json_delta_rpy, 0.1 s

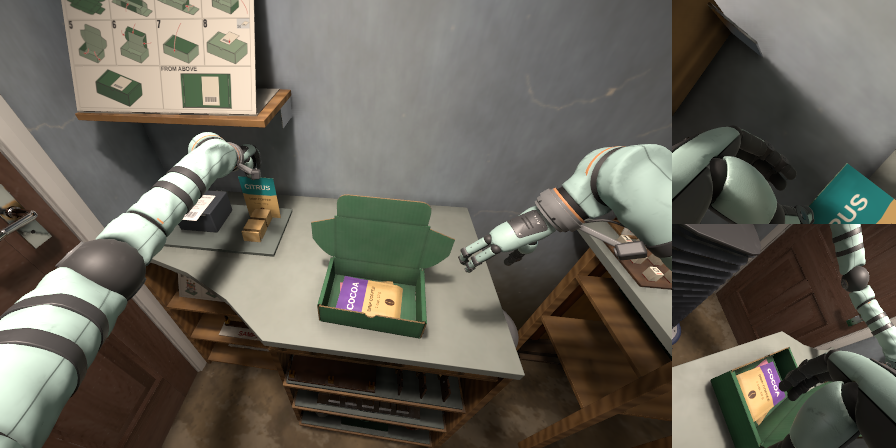R 492 -198 1001, 20 5 -98, -26 97 0, 60, tips 13 3 104, 17 76 105, 4 75 105. L 782 332 978, 38 6 -92, -93 2 -37, 26, tips 13 -20 104, 18 -59 105, 3 -59 105. Base. Head 8 34. Camera 153 12 1368, 74 11 -66, 14 -99 -2

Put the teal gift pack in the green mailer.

{"left": {"position": {"x": -0.9, "y": 0.3, "z": -10.3}, "rotation": {"roll": 0.0, "pitch": 0.0, "yaw": 0.5}}}
